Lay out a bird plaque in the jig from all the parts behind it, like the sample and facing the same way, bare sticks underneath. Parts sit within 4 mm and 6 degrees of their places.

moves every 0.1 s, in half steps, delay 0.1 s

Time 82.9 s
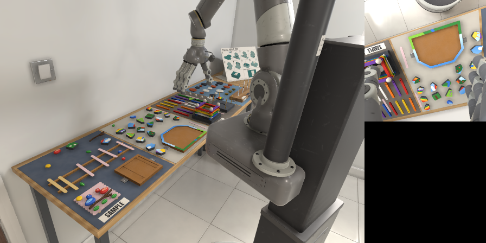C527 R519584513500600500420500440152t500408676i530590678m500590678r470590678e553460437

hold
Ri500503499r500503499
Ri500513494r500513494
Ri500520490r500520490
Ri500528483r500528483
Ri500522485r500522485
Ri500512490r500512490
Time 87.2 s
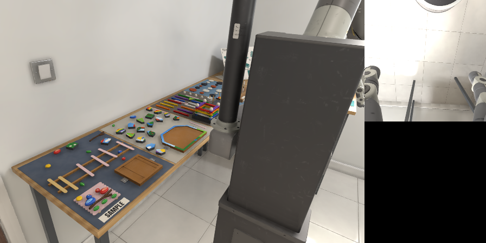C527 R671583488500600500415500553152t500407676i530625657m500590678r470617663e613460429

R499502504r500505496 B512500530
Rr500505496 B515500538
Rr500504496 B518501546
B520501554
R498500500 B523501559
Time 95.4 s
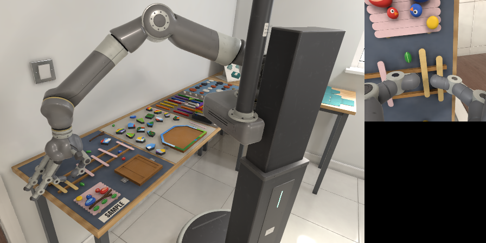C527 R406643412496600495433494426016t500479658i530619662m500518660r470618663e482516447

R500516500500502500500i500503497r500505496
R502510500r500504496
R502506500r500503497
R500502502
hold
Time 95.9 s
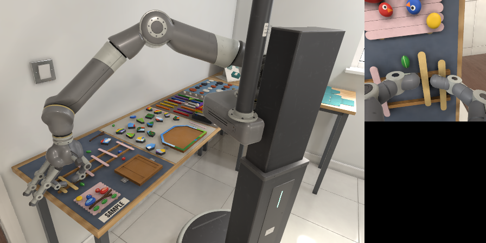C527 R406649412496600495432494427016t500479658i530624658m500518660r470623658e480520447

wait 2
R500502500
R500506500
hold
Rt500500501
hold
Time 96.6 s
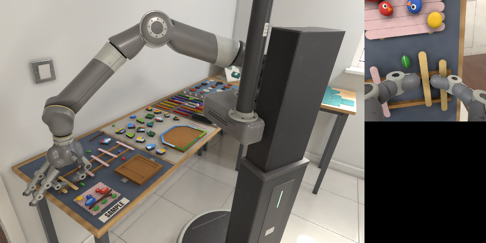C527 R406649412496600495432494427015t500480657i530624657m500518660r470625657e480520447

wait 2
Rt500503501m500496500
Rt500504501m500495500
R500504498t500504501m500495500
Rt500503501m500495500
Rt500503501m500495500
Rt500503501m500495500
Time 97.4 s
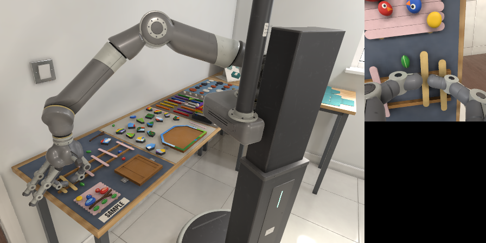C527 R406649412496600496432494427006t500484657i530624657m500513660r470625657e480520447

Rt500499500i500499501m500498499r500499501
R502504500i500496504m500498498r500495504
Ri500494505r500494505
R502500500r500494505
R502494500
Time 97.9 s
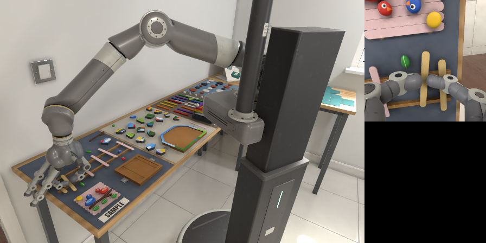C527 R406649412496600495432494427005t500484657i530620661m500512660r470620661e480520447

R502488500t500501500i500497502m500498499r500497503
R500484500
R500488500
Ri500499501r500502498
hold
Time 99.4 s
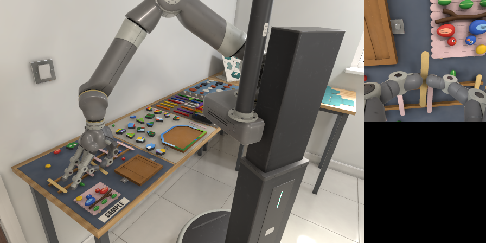C527 R433640425497600497437496422005t500483658i530616664m500511660r470615665e491496455

R612500555501494496500
R610502553502494498500
R606508552504492497500
R595516548503494495500
R568528534501496496500
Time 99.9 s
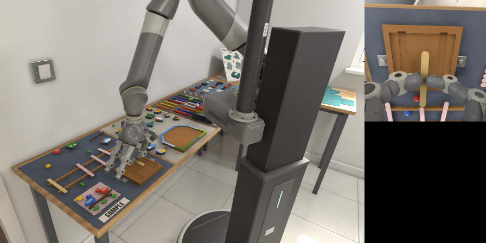C527 R463641440498600499443498418005t500483658i530616664m500511660r470615665e501483460

R539536518502496498500
R517526507
hold
hold
hold
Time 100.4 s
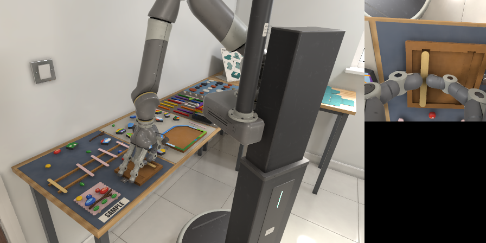C527 R471647444499600499445499417005t500483658i530616664m500511660r470615665e500484459

hold
hold
R502500500
hold
hold
R500500500
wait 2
R500506498m500499500
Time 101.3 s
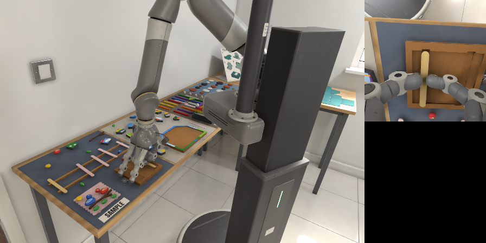C527 R471647444499600499445499417005t500483658i530616664m500511660r470615665e500484459

R500510498i500501499
R500508500r500505496
R500506500i500502498
Ri500502498r500505495
R500504500i500502498
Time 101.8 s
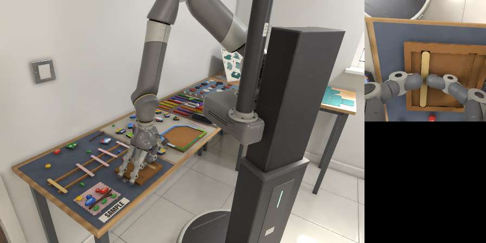C527 R471648444500600500445499417005t500484657i530616663m500512661r470617663e499486458

Ri500502499r500503497
hold
Rr500506495
R500502500
R502500502
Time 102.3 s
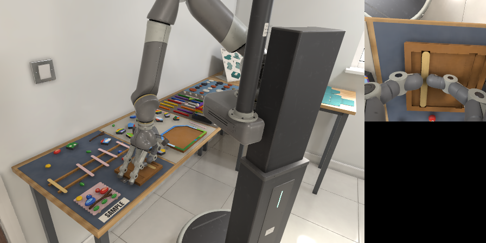C527 R471649444500600500445500417005t500484657i530620661m500512661r470616664e499486458

Ri500501499
R502502500
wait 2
Rm500499499r500501499
Rm500499500r500501500
Rt500498500m500502500
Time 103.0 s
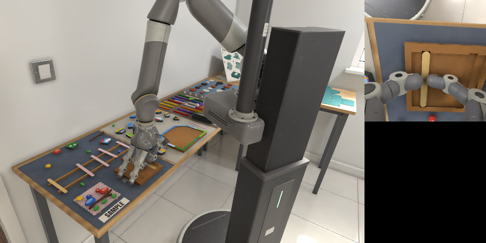C527 R471648444499600500445499417005t500484657i530620661m500512661r470619662e499485458

Rt500497500m500503500r500501499
Rt500496500m500504500
hold
Rt500496501r500499501
Rm500502500
R500498502t500496502m500502501
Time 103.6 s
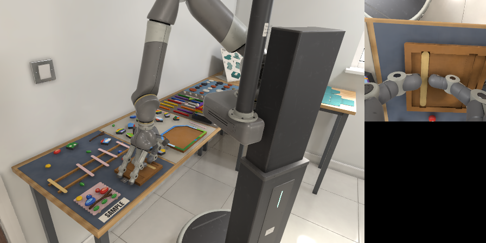C527 R471649444499600499445499417011t500482656i530620661m500516660r470620662e499485458

R500494502r500501500
R500488500
R500484500t500500501m500501500r500501499
R500486500t500502500i500502498m500500499r500503497
R500492500i500503497r500505496
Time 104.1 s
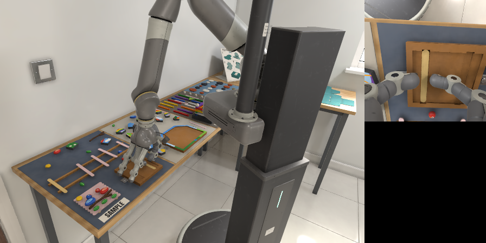C527 R471646444499600499445499417016t500479658i530620661m500517661r470618663e501484459

Ri500504497
hold
Rr500505496
R496488499
R489468496
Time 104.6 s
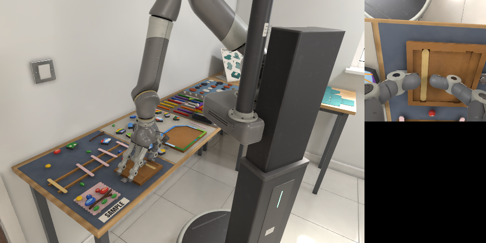C527 R471645444499600499445499417013t500481657i530625657m500517660r470622659e501483459

R469458487498500500500t500498501m500503500
R439458473
R410468460498500500500t500498500m500502500
R397484452
R391494451498500502500t500499500
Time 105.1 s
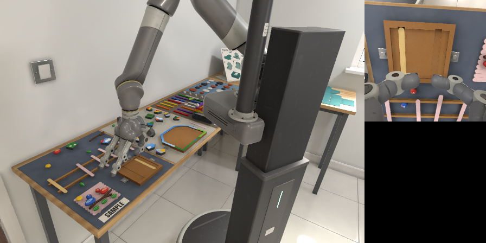C527 R455635436499600498445498417017t500479658i530624657m500519660r470625657e503481462

R389500451
R390500449498500502500
R390500449496500503500e459558472
R389500451e459564470
R391500451
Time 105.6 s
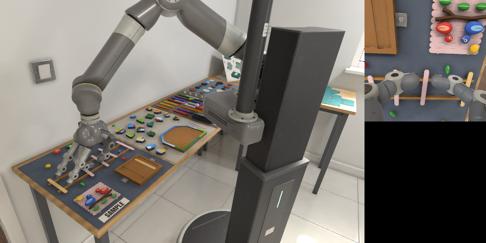C527 R427635424499600497445497417018t500478658i530624657m500519660r470625657e491496457

R395504452499500504500
R404512457
R419520464496500503500
R444532477
R468532489499500504500
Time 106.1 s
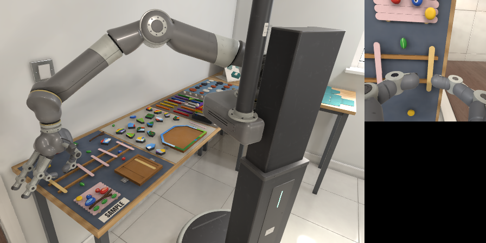C527 R399638410499600495445495417018t500478658i530624657m500519660r470625657e480519448

R487518496
hold
hold
hold
hold
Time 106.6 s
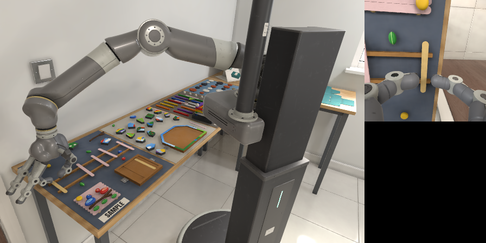C527 R396642409497600495445494417018t500478658i530624657m500519660r470625657e479526446

R502516500
R502532500
R500534498
R498520498500498502500
R502512502
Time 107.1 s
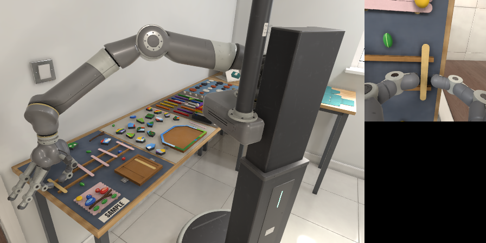C527 R396648409497600495445494417018t500478658i530624657m500519660r470625657e478530445

R502508502
hold
hold
Rt500504500m500495500
Rt500505500
Rt500505500m500495500
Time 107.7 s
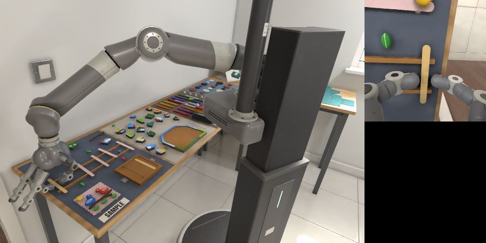C527 R396649409496600495446494416017t500479658i530624657m500519660r470625657e478531445

Rt500504500m500495500
Rt500503500m500495500
Rt500504500m500495500
Rt500504500m500495500
Rt500500499m500498498r500499501
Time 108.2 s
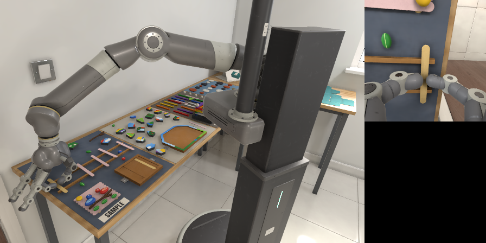C527 R396649409496600495446494416004t500484658i530624657m500512661r470625657e478531445

Ri500498502r500496503
R500498500i500497503m500498497r500495504
R500492500i500496503r500495504
R500486500m500498499r500495504
R502484500i500498502m500499500
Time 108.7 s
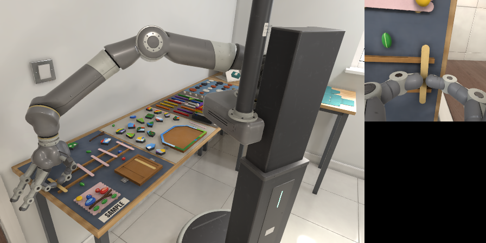C527 R396649409496600495446494416004t500484658i530622659m500511660r470621660e478530445

Ri500496503
R500496502
Ri500498502r500499501
Ri500499501r500499501
R502498500500502500500
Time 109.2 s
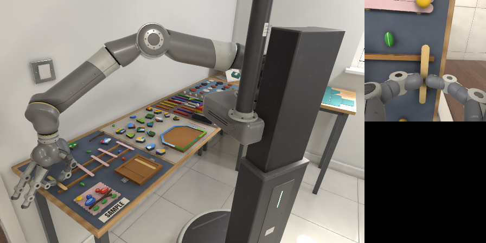C527 R396646409496600495446494416004t500484658i530616664m500511660r470617663e478529446

R504490499500514500500i500501499
R511480502500530500500i500501499
R526476508502546498500
R541478514502560498500i500499501
R552482518500570500500
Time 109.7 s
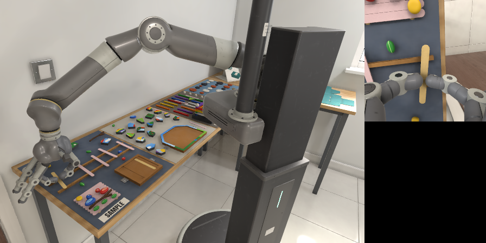C527 R399643410496600496429494430004t500484658i530617663m500511660r470616664e480522445

R558488519500574500500
R558494519500574498500i500501499
R558498519499576496500
R558500519499576496500
R558500519502574498500i500499500
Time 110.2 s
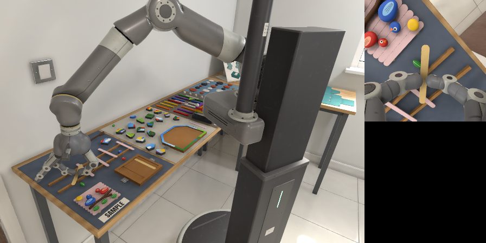C527 R414640415495600499400495494004t500484658i530617664m500511660r470616664e487506442

R557500517502574498500
R556500519500574498500
R556498521500574498500
R558498519500574498500
R557500517500574498500
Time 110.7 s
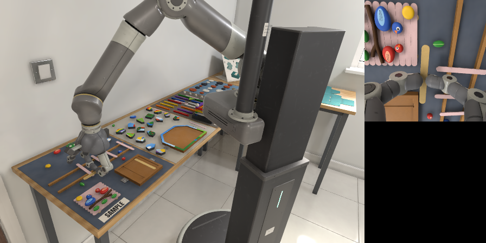C527 R430640421497600502422496562004t500484658i530616664m500511660r470616664e495496435

R556500519500574500500
R556500521500574500500
R558500519498574500500
R558504519498574500500
R556508519500574498500
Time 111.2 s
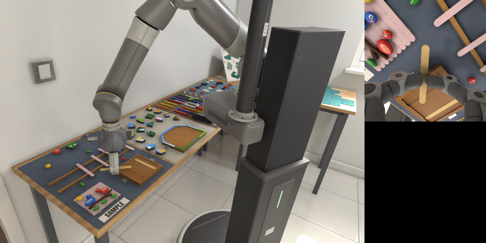C527 R446640426498600502483498599004t500484658i530616664m500511660r470616664e502489429

R552516518500572498500
R545522515500566500500
R532524511500554500500
R515522506500538500500
R506514501500520500500
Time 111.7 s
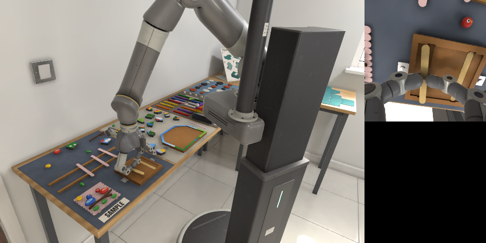C527 R459645431500600501547499588004t500484658i530616664m500511660r470616664e505488425

R502506500
R500500500
hold
hold
R498504498
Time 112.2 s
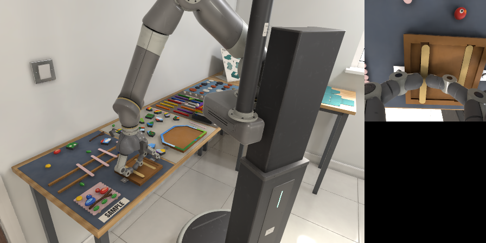C527 R459647431500600502555499584004t500484658i530616664m500511660r470616664e504490424

R494508499498498500500i500501500r500501499
R496508501i500501499r500502499
R500506502i500502499r500502498
R502504500r500502498
Ri500502499
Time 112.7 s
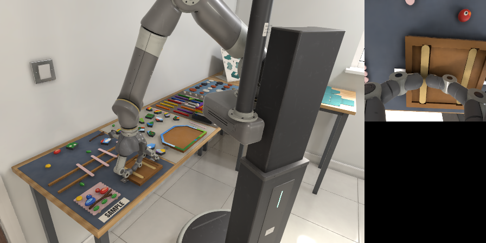C527 R459648431500600501554500584004t500484657i530618663m500511660r470617663e503491425

Ri500501499
Rr500501499
Ri500501499r500501499
R500500502
R502498502502502498500
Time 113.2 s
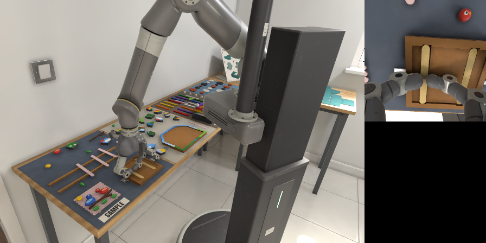C527 R458648431500600500554500584004t500484657i530620661m500511660r470619661e502491425

Rr500501500
R500502500
hold
Rr500501499
hold
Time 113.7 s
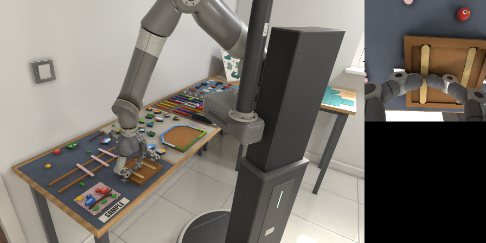C527 R459648431501600501555499584004t500484657i530620661m500511660r470621661e503491424

hold
R500500500500502500500
R500498500
R500500500
R500502500
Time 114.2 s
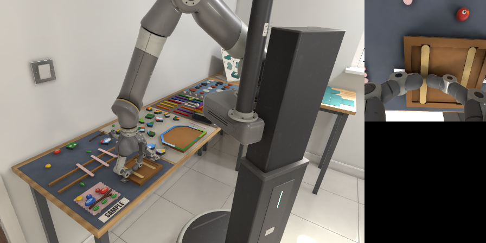C527 R459648431501600501555499583004t500484657i530620661m500511660r470619662e503491424

hold
hold
Rr500502499
Rm500499500r500501500
Rt500498500m500502500
Rt500497500m500503500
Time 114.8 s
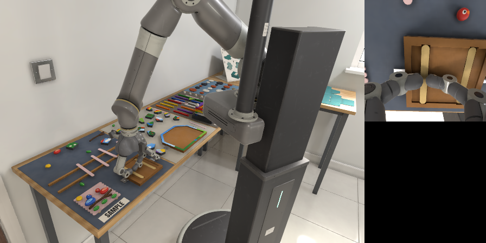C527 R459648431501600501555499583004t500484657i530620661m500511660r470620661e503491424

Rt500495500m500504500r500499501
hold
Rt500496501m500502500
hold
R500498500t500497502
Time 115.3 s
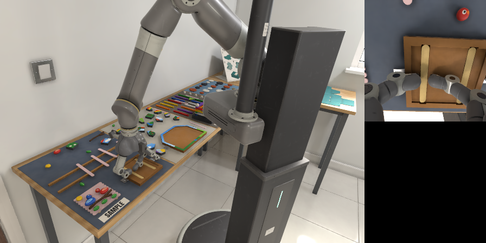C527 R459648431501600501555499583011t500481656i530620661m500515660r470619662e503491424

R500494500
R500488500t500497501
R502482500t500501500i500501499m500502500r500501499
R502484500t500502500i500503498r500503497
Ri500504497r500504496
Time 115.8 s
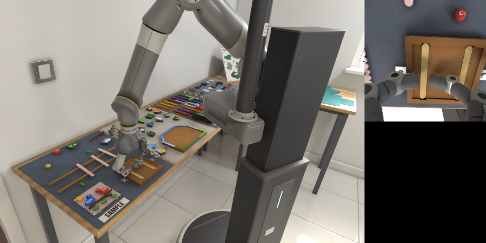C527 R459645431500600501555499583014t500479658i530621660m500516660r470619662e504489424

hold
hold
R520496497502500500500
R542494495504500497500i500501499
R548504494506500497500
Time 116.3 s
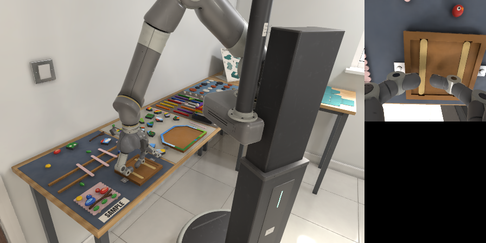C527 R462645431501600502555498583014t500480658i530623658m500517660r470619662e506488423

R540516496505500495500i500502498
R524514496
hold
hold
hold
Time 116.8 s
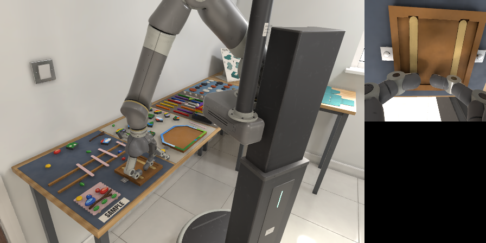C527 R469647430504600505555494583014t500480658i530623659m500517660r470619662e508488419

R500504500
R500506500502500502500
R500508500
R502508500500500500500
hold
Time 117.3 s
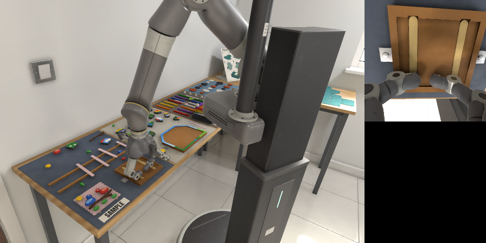C527 R469648430503600506555494583014t500480658i530623659m500517660r470619662e508489418

R500500502
R503500504
hold
R500496502
R500490502t500499501
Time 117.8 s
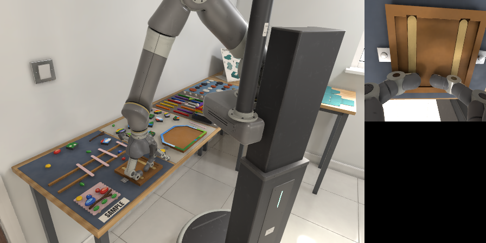C527 R469648430503600505555494583013t500481658i530623659m500517660r470619662e507489419

R500484502
R502482500
hold
R500496500
hold
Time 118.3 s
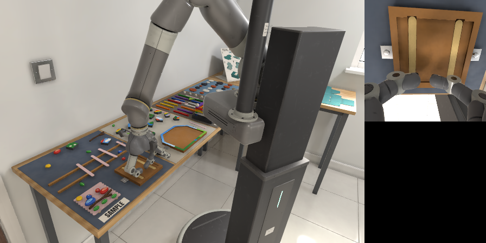C527 R469645430503600505555494583014t500480658i530623659m500517660r470619662e509487419

hold
R495484505
R484466513t500498500m500502500
R460464531498498500500
R437472547
